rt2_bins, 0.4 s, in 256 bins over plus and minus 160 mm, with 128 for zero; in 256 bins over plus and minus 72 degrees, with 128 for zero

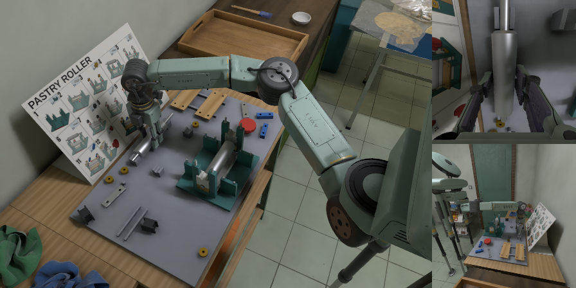R 846 -76 44, 0 0 -100, -100 0 0, 39. Camera 345 428 845, 29 -56 -77, -88 -47 0

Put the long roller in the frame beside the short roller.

0 128 128 128 128 128 128 201
